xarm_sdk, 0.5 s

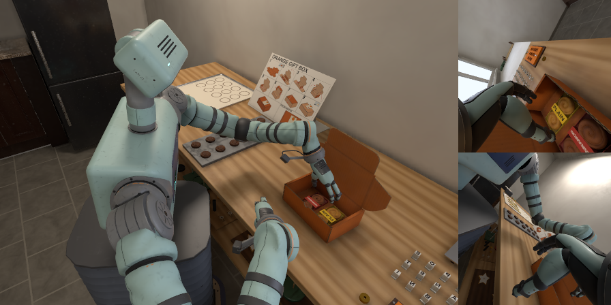R 316 -109 142, 3 37 -93, 8 92 37, 72, tips 13 -3 105, 17 81 106, 3 81 105. L 540 12 115, 22 9 -97, -43 90 -1, 66, tips 13 0 105, 18 -79 105, 3 -78 105. Base. Camera 197 -600 757, 6 79 -61, 100 -8 0
right.set_servo_cartesian([315.9, -108.6, 141.9, 158.1, 0.0, 175.0])
right.set_gripper_position(755)
right.move_thumb(12.8, -2.7, 104.6)
right.move_index(17.4, 81.5, 105.7)
right.move_middle(3.3, 81.4, 105.3)
left.set_servo_cartesian([539.9, 11.9, 115.2, -179.2, 14.0, -154.1])
left.set_gripper_position(693)
left.move_thumb(12.6, -0.1, 104.7)
left.move_index(17.9, -78.6, 105.3)
left.move_middle(2.9, -78.2, 105.2)
base.move(0.0, 0.0, 0.0)

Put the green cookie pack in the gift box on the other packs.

right.set_servo_cartesian([315.6, -107.6, 142.2, 158.1, 0.0, 175.0])
right.set_gripper_position(752)
right.move_thumb(13.0, -2.8, 104.6)
right.move_index(17.1, 80.8, 105.4)
right.move_middle(3.3, 80.9, 105.7)
left.set_servo_cartesian([431.7, 58.6, 132.6, -170.3, 6.5, -163.1])
left.set_gripper_position(694)
left.move_thumb(12.6, -0.2, 104.7)
left.move_index(17.9, -78.0, 105.2)
left.move_middle(3.0, -78.4, 105.2)
base.move(-0.1, -0.2, 0.0)
